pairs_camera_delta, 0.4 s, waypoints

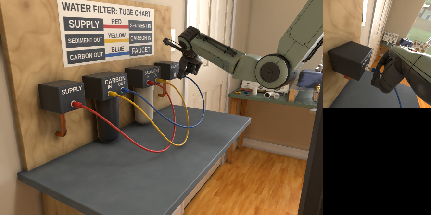R 100 -138 1201, -24 77 59, 53 -40 75, 2, tips 24 41 128, 25 68 131, 8 55 75, -13 52 67. Base. Camera 1251, 0 -96 -29

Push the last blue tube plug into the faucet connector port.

position x=-9 y=-2 z=+6 grip=-2 thumb thumb_x=+1 thumb_y=+9 thumb_z=-4 index index_x=+2 index_y=-9 index_z=-5 middle middle_x=+0 middle_y=+0 middle_z=+0 ring ring_x=+0 ring_y=+0 ring_z=+0 | base forward=+0 left=+0 turn_left=+0.0
